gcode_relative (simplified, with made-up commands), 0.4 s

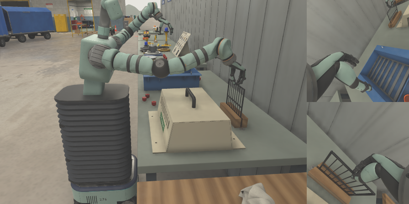R 746 -324 193, 0 0 -100, 100 0 0, 1, tips 13 33 104, 18 46 105, 4 47 105. L 472 348 381, 1 0 -100, -96 29 -1, 68, tips 13 1 105, 18 -80 105, 3 -79 106. Base. Camera 287 -1329 507, 5 93 -37, 100 -6 -2

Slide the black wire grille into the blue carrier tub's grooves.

T1 G91 G1 X0.3 Y0.3 Z37.2 A0.0 B0.0 C0.0 S0.0
T2 G91 G1 X0.1 Y-0.3 Z0.1 A0.0 B0.0 C0.0 S68.2
